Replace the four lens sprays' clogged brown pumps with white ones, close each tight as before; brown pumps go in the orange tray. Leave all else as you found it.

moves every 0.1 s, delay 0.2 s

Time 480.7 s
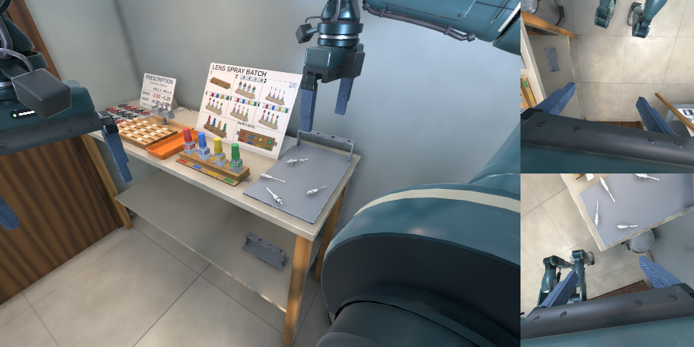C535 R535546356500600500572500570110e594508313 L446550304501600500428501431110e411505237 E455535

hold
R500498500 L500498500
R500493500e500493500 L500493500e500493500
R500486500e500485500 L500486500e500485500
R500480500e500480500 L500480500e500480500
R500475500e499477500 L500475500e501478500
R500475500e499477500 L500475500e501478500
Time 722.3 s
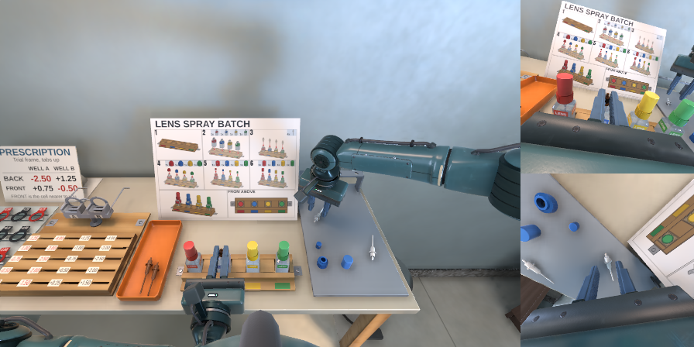C540 R543627357508599512416500554030e593551301 L482618321498508600600501502009e408600266 E500540

hold
hold
R499506499 L500493500
R498512499 L500484500
R498518499 L500471500
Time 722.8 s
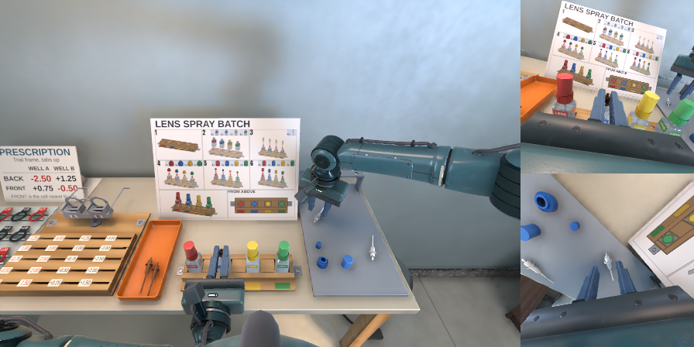C540 R543628357508599512416500555030e593551301 L482617321498508600600500502009e408600266 E500540

R499522499e495508501 L500460500e497492510
R500520499 L500454500498500500500e499491514
R499513500500499500470 L498454501494500500500e500491514
R500507500 L491465503485499499500e498489513
L482479505478499499500
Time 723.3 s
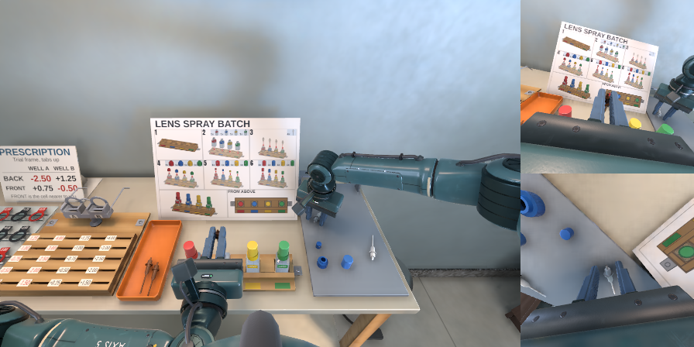C540 R543638356508599511416500554021e590556302 L481594321498516599600500502009e407596272 E500540

L471497509474500500500e478483499
L461511513471500500500e466479489
L453517512470500500500e459470485
L450519511470500500500e459465483
L452521511468500499500
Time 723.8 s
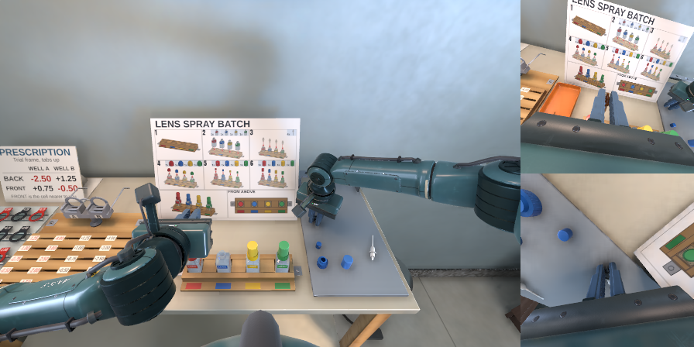C540 R543638356508599512416500554009e590556301 L464595326498559581600501502009e394584270 E500540

L456524510465499499500
L463531507465499499500
L470541503467500498500
L479546501472500499500
L490546499480500500500
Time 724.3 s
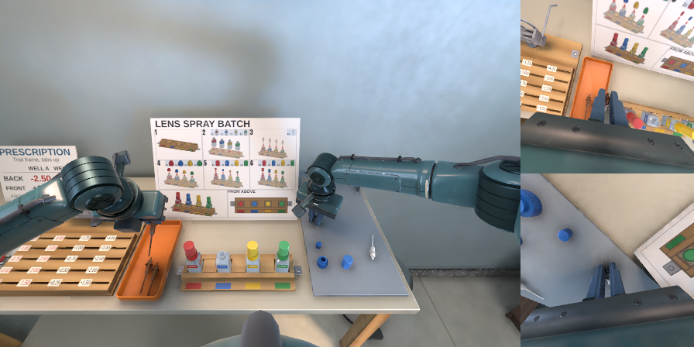C540 R543638356508599512416500554009e590556301 L441611331500595531600500502009e384573267 E500540

L497538498488500500500
L499526499
L500514499
L500505500
hold
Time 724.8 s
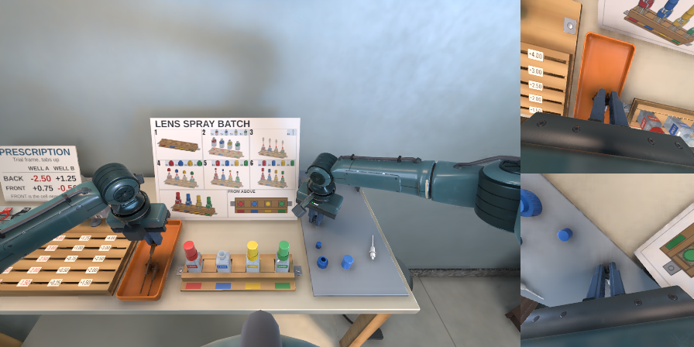C540 R543638356508599512416500554009e590556301 L438629331500599510600500501009e388577269 E500540

hold
R500493500 L500504500
R500483500 L500510500
R500469500 L501516499
R499456500501502501500 L500518500
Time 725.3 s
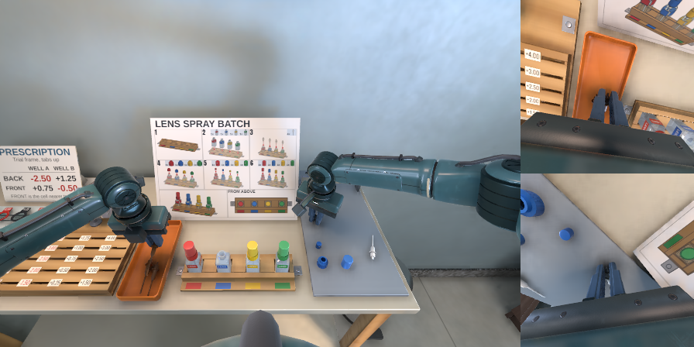C540 R543633356508599512416500554009e591554301 L438632331500599510600500502009e388578269 E500540

R499448501506511505500e517474495 L500516500500500500500
R498447502511520510500 L500512500500500500511
R496449501514526514500
R491452499515529516500 L500502500
R484460495514529518500 L500500500500500500500
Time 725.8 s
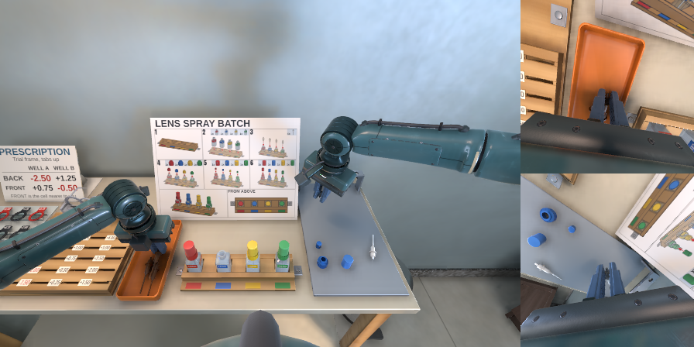C540 R541605357497596529439475575009e602542297 L438638331500599510600500501020e389580268 E500540

R478469491513529521500 L500499500
R474479488512528523500 L500493500
R470486485511527524500 L500486500
R463492481511526525500 L499474500
R458496477510525527500 L497462498
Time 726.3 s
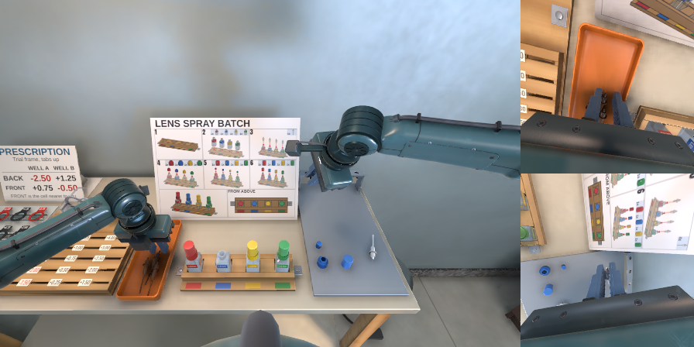C540 R529592351483582554495445583009e609543292 L438635331500599510600500502020e389579268 E500540

R455498475509523530500 L490454494
R455498475508521531500 L483452490
R455498475507519532500 L480458488
R455498475507518533500e464544506 L479466488
R455497474507516535500 L483476490
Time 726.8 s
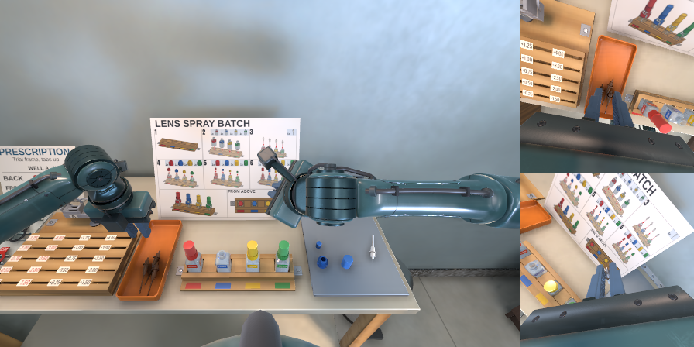C540 R502590335468555577564453560009e598561296 L431610326500599510600500501020e382569266 E500540

R456496474506514535500 L490486494
R463498478505511534500 L496494497
R471502484504508530500e474536485
R479513488503504518500e482524487 L500500500
R486523491501501506500e489516490
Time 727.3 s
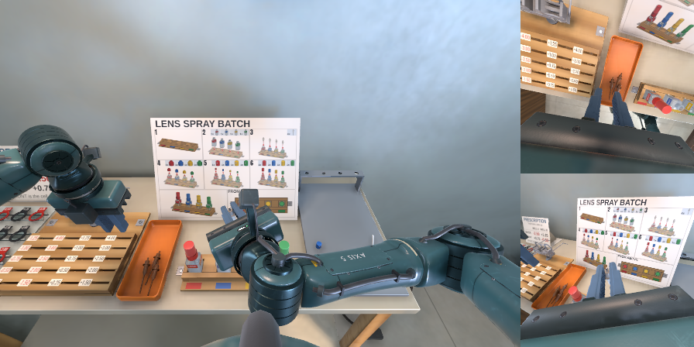C540 R482589323461526588591498541009e578586292 L427604324500599510600500501020e378565263 E500540

R494523495e496510493
R499518499500500500500e500506495
R500510501
hold
hold
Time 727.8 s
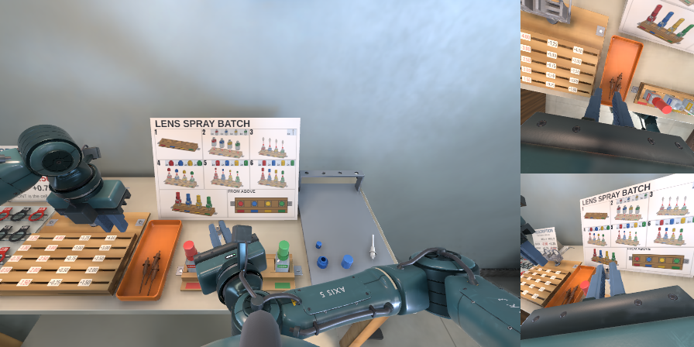C540 R479598321461524589591500541009e575591289 L427604324500599510600500501020e378565263 E500540

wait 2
R500506498
R500513497
R500521498
R500526499e501506494
R501523500e501504496
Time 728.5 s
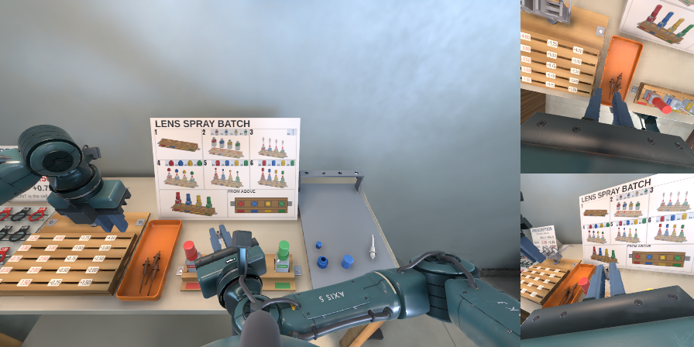C540 R479602321461524589591500541009e575594287 L427604324500599510600500501020e378565263 E500540

R501517500
R500514500
R500513500
R500512499
R501510500
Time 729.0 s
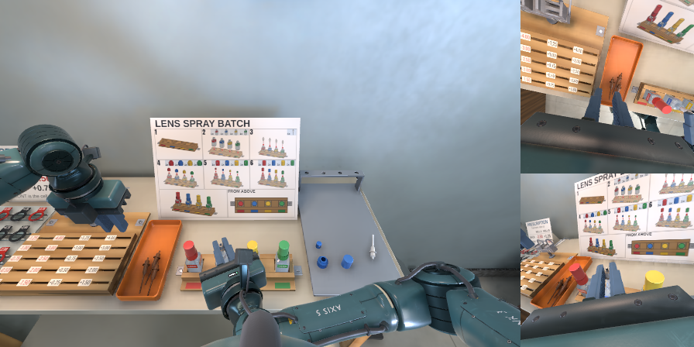C540 R479614321460524589591500541009e576596284 L427604324500599510600500501020e378565263 E500540

R500506500
R500502500
hold
hold
R500501500499500499514
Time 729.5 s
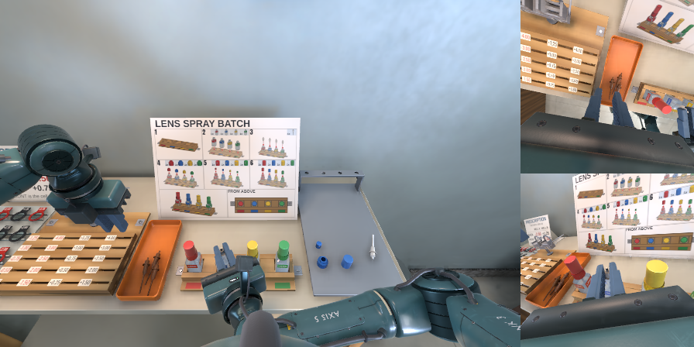C540 R479616321460524589591500541009e576597283 L427604324500599510600500501020e378565263 E500540

hold
R500500500500500500500
hold
R500497500
R500491500
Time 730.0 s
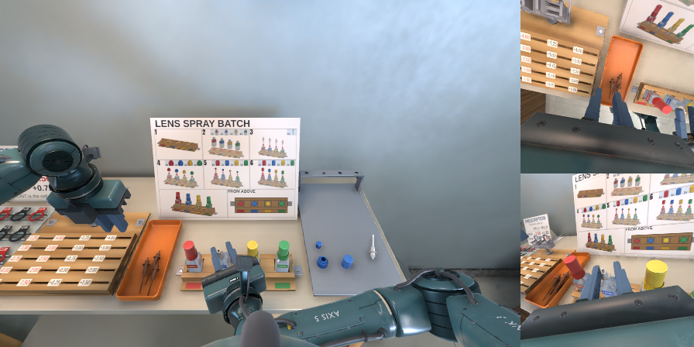C540 R479616321460524589591499541023e576597283 L427604324500599510600500501020e378565263 E500540

R500479500498501500500e498492508
R500467500493501499500e496487513
R503464500489501499514e498487513
R510469501487501498500e503487511
R523480502483502497500e513487507
